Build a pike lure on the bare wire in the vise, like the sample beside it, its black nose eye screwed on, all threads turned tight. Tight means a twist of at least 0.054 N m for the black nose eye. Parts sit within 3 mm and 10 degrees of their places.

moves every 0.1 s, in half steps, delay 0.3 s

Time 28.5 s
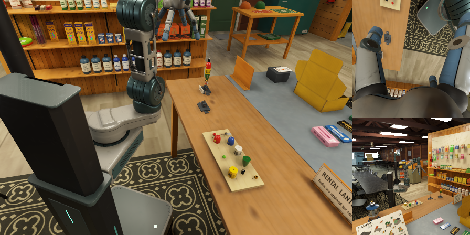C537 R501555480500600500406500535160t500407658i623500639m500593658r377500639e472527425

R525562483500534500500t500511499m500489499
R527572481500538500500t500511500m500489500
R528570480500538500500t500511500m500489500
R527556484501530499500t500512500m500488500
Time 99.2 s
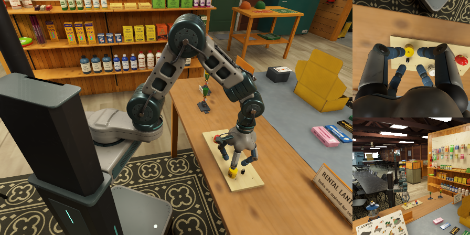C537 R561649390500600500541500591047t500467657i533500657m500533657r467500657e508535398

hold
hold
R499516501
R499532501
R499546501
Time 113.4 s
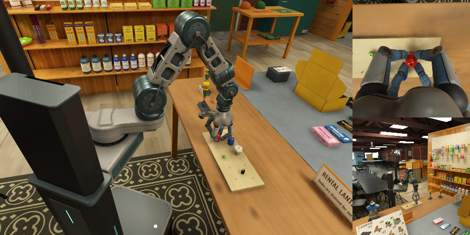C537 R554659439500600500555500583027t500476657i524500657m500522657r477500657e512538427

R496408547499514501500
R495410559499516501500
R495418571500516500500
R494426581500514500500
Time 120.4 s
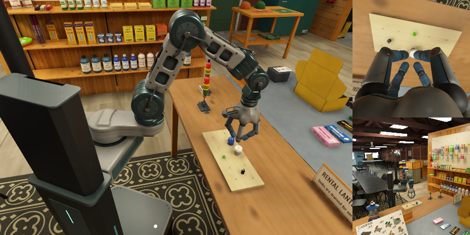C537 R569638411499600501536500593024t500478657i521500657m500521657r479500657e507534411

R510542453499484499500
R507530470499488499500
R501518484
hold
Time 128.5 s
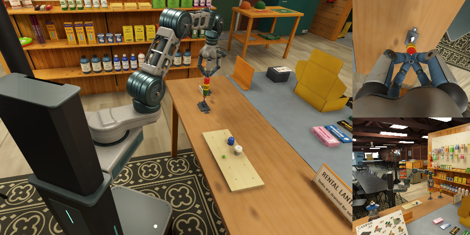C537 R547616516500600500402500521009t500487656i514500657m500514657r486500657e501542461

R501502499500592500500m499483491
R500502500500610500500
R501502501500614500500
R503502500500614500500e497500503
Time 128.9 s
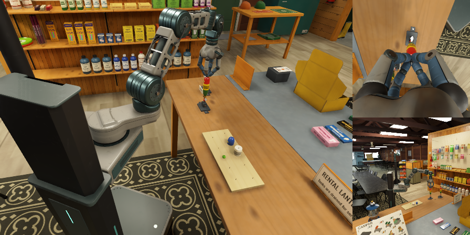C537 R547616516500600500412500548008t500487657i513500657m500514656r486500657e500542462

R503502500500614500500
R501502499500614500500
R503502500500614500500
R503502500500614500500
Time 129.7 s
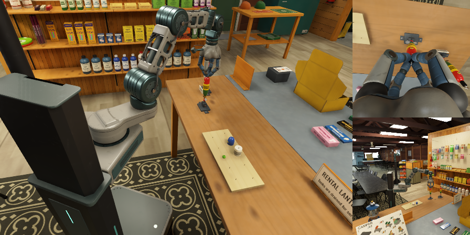C537 R547616516500600500562500579008t500487657i514500657m500514657r487500656e497541465

R503502500500614500500
R503502500500614500500
R503502500499614499500
R503502500499614499500
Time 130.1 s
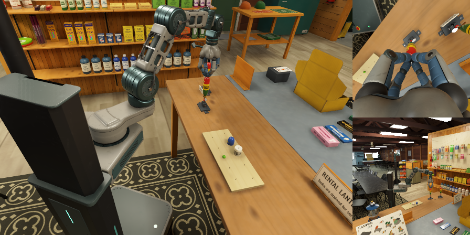C537 R547616516499600500600501509008t500486657i514500657m500514656r487500657e495541467

R501502499501614499500
R501502499501614499500
R503502500500614500500
R503502500500614500500
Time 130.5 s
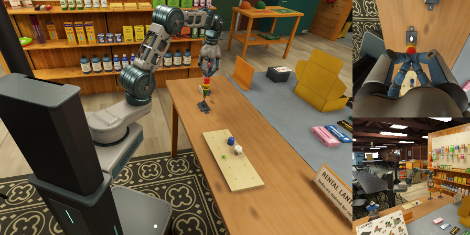C537 R547616516500600500574500433008t500486657i514500657m500514656r486500657e493541469

R501502499500614500500
R501502499500614500500
R501502499499608499500
R501502499499570499500
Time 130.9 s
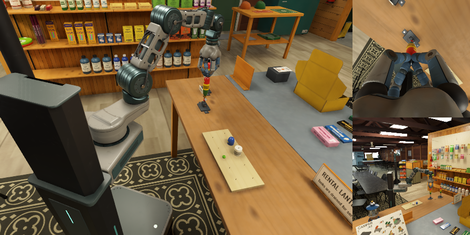C537 R547616516500600501502501400008t500486657i514500657m500514657r486500657e491542471

hold
hold
R501502499500500500500
hold
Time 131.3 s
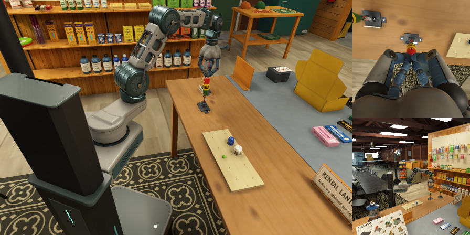C537 R547616516500600500452500412008t500486657i513500657m500514657r486500657e490542472

hold
R501502499500496500500t500505498i491500496m500491496r509500496
R501502499500494500500t500501500i501500500m500501500r501500500
R501502499500488500500t500498500i502500500m500502500r498500500
R501502499500476500500t500496500i504500500m500503500r497500500
R501504499500442500500r498500499
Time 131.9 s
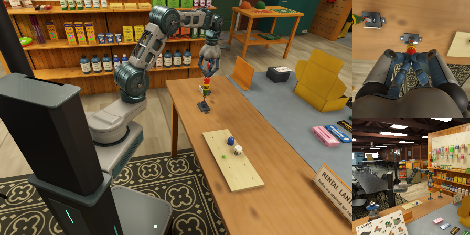C537 R547616516500600500452500412009t500486657i514500657m500514657r486500657e490542472

R500504500500410500500i502500500r499500499e511494489
R500502500500392500500
R500502500500388500500
R499502501500388500500m500501500
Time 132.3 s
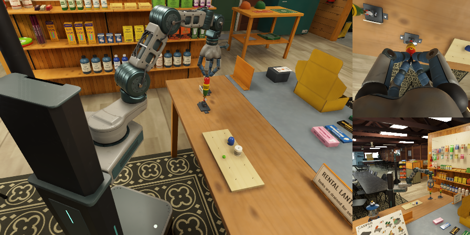C537 R547616516500600500471500404015t500483657i517500657m500517657r482500658e491542472

R499502501500388500500
R500502500500388500500t500499500i501500500m500501500r499500500
R500502497500388500500m500501500
R499502499500388500500i501500500
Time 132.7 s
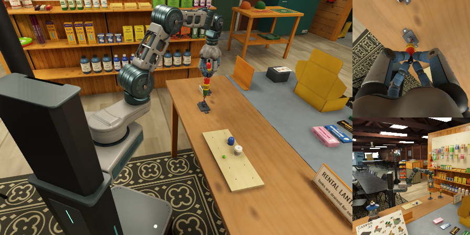C537 R547616516500600500556500417017t500482657i518500657m500518657r482500657e493541469

R500502500501388501500
R500502500499388501500
R500502500500388500500
R499502501500388500500
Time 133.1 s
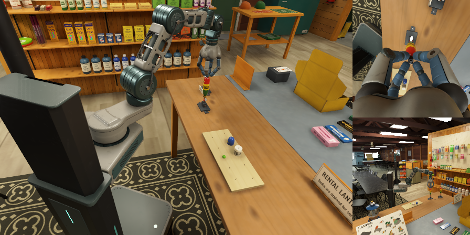C537 R547616516501600500597499474019t500481657i518500657m500519657r481500657e494540468

R500502500500388500500
R501502499500390500500
R500502500500390500500
R499502499500388500500
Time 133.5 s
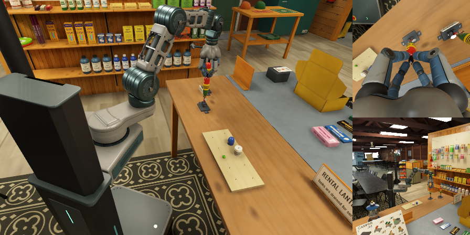C537 R547616516500600500580500560019t500481657i519500657m500519657r481500657e496541466

R500504500500388500500
R500502500500388500500
R500502500500388500500
R500502500500388500500
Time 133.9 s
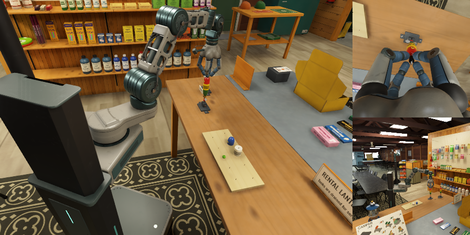C537 R547616516500600500512500599019t500481657i519500657m500519657r481500657e498541464

R500502500500388500500
R500502500500388500500
R499502499500388500500
R499502499500390500500e510506487
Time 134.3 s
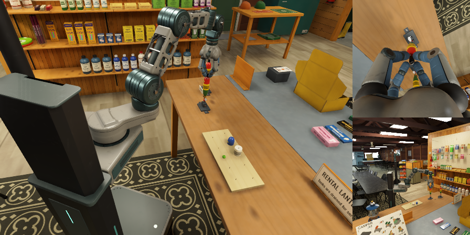C537 R547616516500600500444500583019t500481657i519500657m500519657r481500657e499542463

R500502500500396500500
R500502500500434500500
R500502500500474500500
R499502501
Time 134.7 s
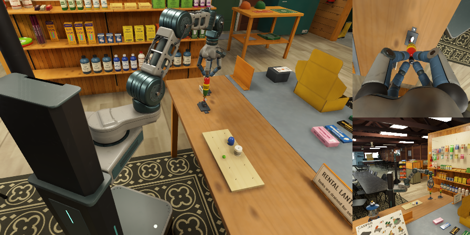C537 R547616516500600500400500508019t500481657i519500657m500519657r481500657e502543461

hold
hold
R500504500501502499500t500505500i496500500m500496500r504500500
R500502500501506499500
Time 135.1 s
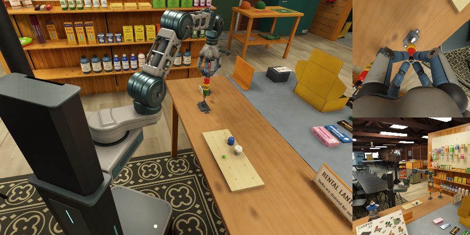C537 R547616516500600500401500487019t500481657i519500657m500519657r481500657e502544461

R499502499500512500500t500505500m500496500
R500502500500522500500t500505500i496500500m500501500r504500500
R500502500500554500500t500501500i496500501m500501500r499500501
R500502500500590500500t500502499i497500499m500495498r503500499
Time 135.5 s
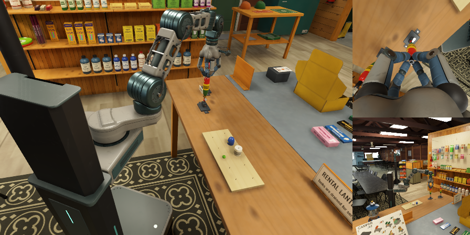C537 R547616516500600500401500489013t500485657i516500657m500517657r484500657e502543461

R499504499500608500500t500506496i490500494m500487494r510500494
R499504501500612500500t500511494i484500490m500482491r517500490
R500502500500612500500t500511493i483500489m500482490r517500490
R500500500500612500500t500510494
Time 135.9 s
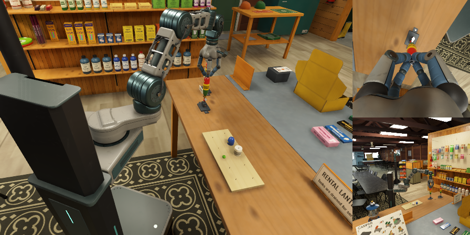C537 R547616516500600500404500527012t500487658i515500658m500517658r484500658e501543461

R500500503500612500500i484500490
R501500501500612500500
R501500501500612500500
R501500501500612500500
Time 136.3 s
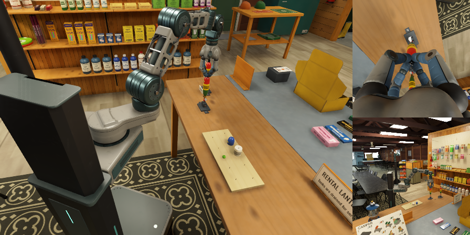C537 R547616516500600500453500588008t500488656i513500657m500515657r486500656e499542463

R503500503501612499500
R503500503501612499500
R504500501500612500500
R504500501500612500500
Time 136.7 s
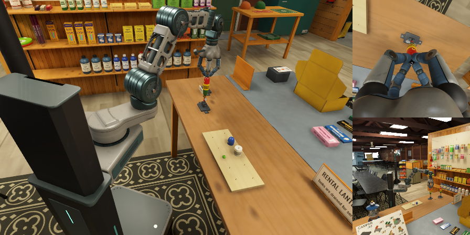C537 R546616516499600500540500592008t500488656i514500656m500515657r486500656e497541465

R504500501500612500500
R504500501500614500500e494498503
R506500500499614499500
R504500499500612497500
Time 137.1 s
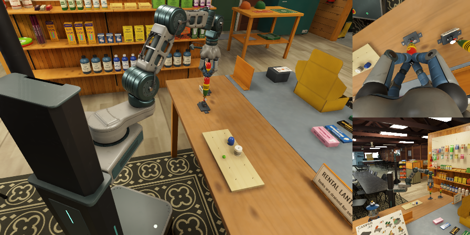C537 R546616516499600500594501534008t500488656i514500656m500515657r486500656e495541467

R504500499501612499500
R504500499500612500500
R504500499500612500500
R503500497500612500500
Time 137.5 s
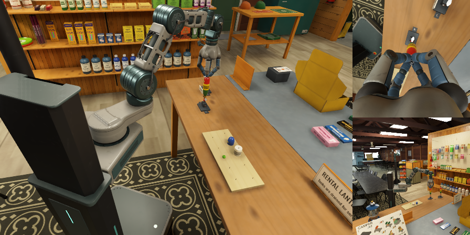C537 R546617516500600500594500465008t500488656i513500656m500515657r486500656e494540469

R503500497500614500500
R503500497499614499500
R503500497499612499500
R501500496500604500500
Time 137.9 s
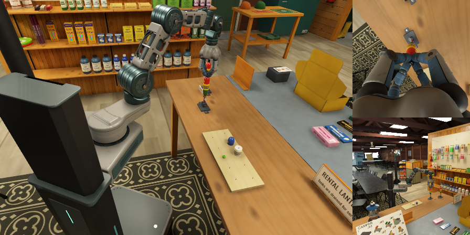C537 R546617517499600500530500405008t500488656i513500656m500515657r486500656e492541471

R501500496500568500500t500510495i484499490m500483491r516499491
Ri484499490r516499491
Ri484499491r516499491
R500500497500500500500i484499491r516499491
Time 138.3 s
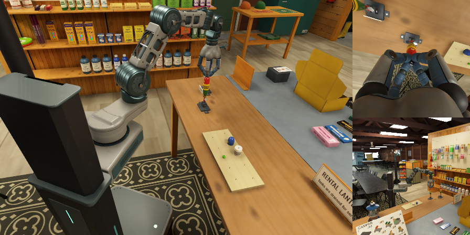C537 R547617517500600500462500407008t500488656i513500656m500515657r486500656e491542472

Ri484498491r516498491
Ri484498491r516498491
R500500497500498500500t500505498i492499496m500491496r508499496
R500500497500496500500t500499500i500500499m500499500r499500500
R500500497500490500500t500498500i502500500m500502500r498500500
R500500497500484500500t500497500i503500500m500503500r497500500
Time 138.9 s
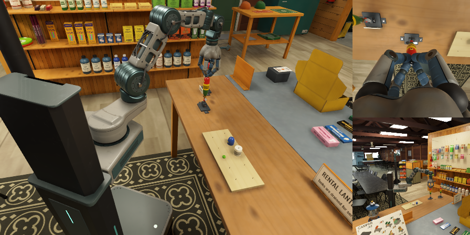C537 R547617517500600500451500413008t500488656i513500656m500515657r486500656e491542472

R501502499500462500500
R500502500500426500500m500501500
R500502500500398500500
R499502499500388500500
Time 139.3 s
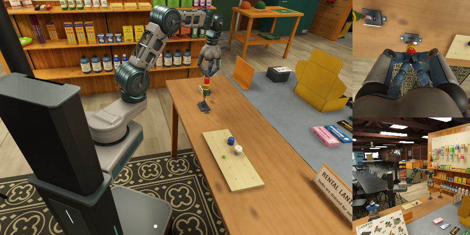C537 R547616516500600500464500407015t500484657i516500656m500518657r482500657e491542472

R500502500500388500500r501500500
R500502500500388500500
R500502500500388500500e511496483
R499502499500388500500t500500499
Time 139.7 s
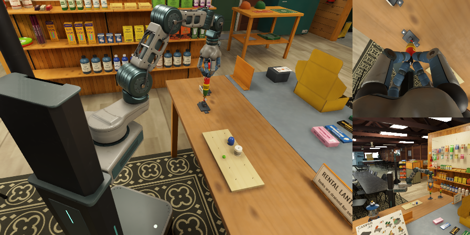C537 R547616516500600500538500408016t500484657i517500657m500518657r482500657e492541471

R500502497501388501500
R500502500501388501500
R500502500500388500500
R501502499500388500500
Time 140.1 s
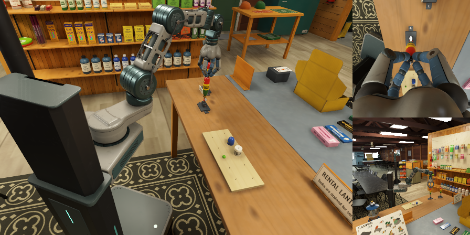C537 R547616516500600500589500455016t500483657i517500657m500518657r483500657e494541469

R500502500500388500500t500501500
R500502500500388500500
R500502500500388500500
R500502500500388500500
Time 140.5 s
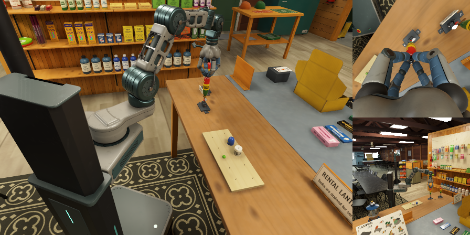C537 R547616516500600500594500534016t500483656i517500657m500518657r483500657e496541467

R500502500500388500500
R500502500500388500500
R500502500500388500500
R500502500500388500500
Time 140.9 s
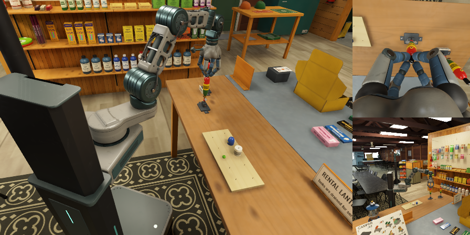C537 R547616516500600500541500591016t500484656i517500657m500518657r483500657e497541465

R500502500500388500500
R500502500500388500500
R500502500500388500500
R499504499500388500500
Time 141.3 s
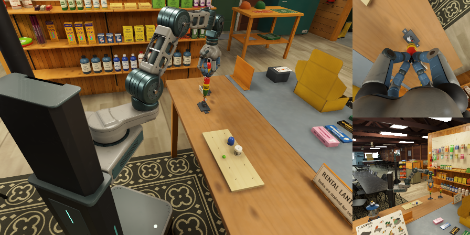C537 R547616516500600500453500588015t500484656i517500657m500518657r483500657e499542463

R499504499500388500500t500499500
R500502500500388500500t500498501i501500500m500501500r499500500
R500500500500412500500t500497501
R500502500500456500500i502500501r498500501
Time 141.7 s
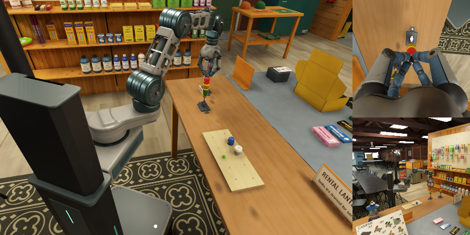C537 R547616516500600500404500527015t500484656i517500657m500518657r483500657e501543462

hold
hold
R500502500500500500500r499500500
hold
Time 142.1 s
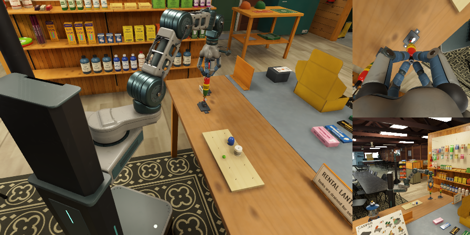C537 R547616516500600500401500487019t500481657i519500657m500519657r481500657e501543461

hold
R500502500500502500500t500505500i495500500m500495500r505500500
R500502500500506500500
R499502499500512500500t500505500i495500500m500495500r505500500
R500502497501522499500t500505500i495500500m500500499r505500500
R501504499500556500500t500502499i497500498m500496498r503500498
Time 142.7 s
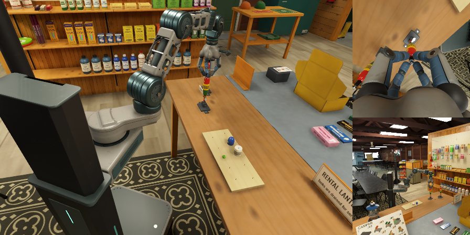C537 R547616516500600500401500488015t500483657i517500658m500517657r483500658e501543461

R500504500500590500500t500505496i490500494m500489494r510500494e500500500
R500504500500608500500t500509494i484500491m500482491r517500490
R500502500500610500500t500511494i482500490m500481490r518500490
R500500500500612500500t500510495
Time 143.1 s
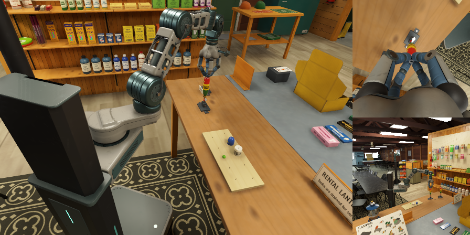C537 R547616516500600500401500517011t500486658i515500658m500516657r485500658e501543461

R500500500500612500500
R500500500500612500500
R501500501500612500500
R501500501500612500500
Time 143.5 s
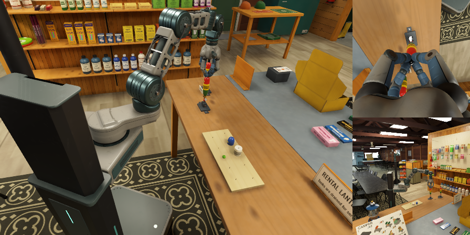C537 R547616516500600500435500576008t500487656i514500657m500515657r487500657e500542462

R501500501500612500500
R501500501500612500500
R503500500500612500500
R503500500500612500500
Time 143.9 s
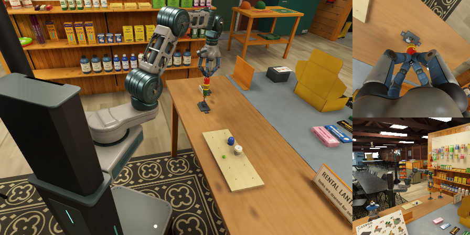C537 R547616516500600500510500599008t500487656i514500657m500514657r487500657e498541464

R503500500499612499500
R503500500499612499500
R503500500500612500500
R503500500501612499500
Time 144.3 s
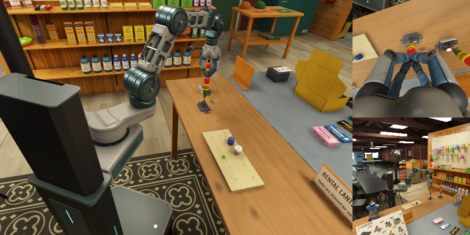C537 R546616516499600500579500561008t500487657i514500657m500514657r487500657e497541466

R503500500501612499500
R503500500500612500500
R503500500500612500500
R504500499499614499500
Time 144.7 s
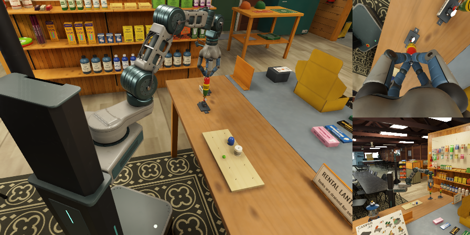C537 R546616516500600500597500476008t500487657i514500657m500514657r486500657e494541468

R503500497499614499500
R503500497500612500500e496500501
R503500497500612500500
R503500497500612500500
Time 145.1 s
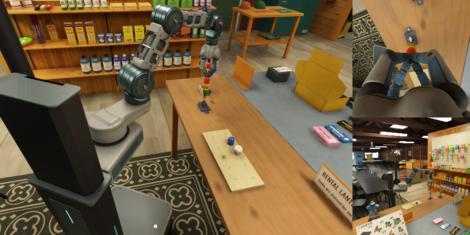C537 R547616516500600500549500413008t500487657i514500657m500514657r486500657e492541471

R501500499500606500500
R501500499500568500500
R501500499499526499500
hold
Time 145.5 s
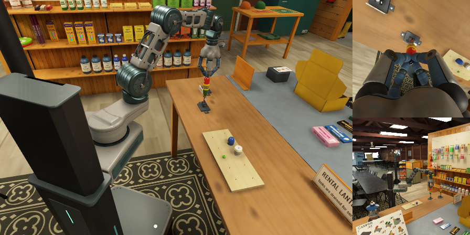C537 R547616516499600500471500404008t500487657i514500657m500514657r486500657e491542472

hold
hold
R501500499500498500500t500505497i491500495m500491495r509500495
R501500499500494500500t500501500i501500500m500501500r501500500
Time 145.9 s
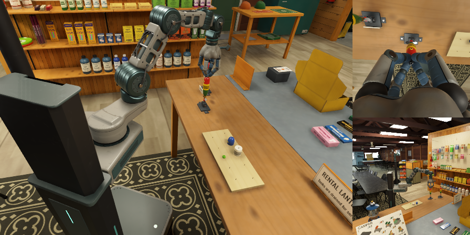C537 R547616516500600500452500412008t500487657i513500657m500514657r486500657e491542472

R501500499500488500500t500498500i502500500m500502500r498500500
R500500497500478500500t500496500i504500500m500503500r496500500
R500502497500444500500
R500502500500408500500
R500504500500390500500
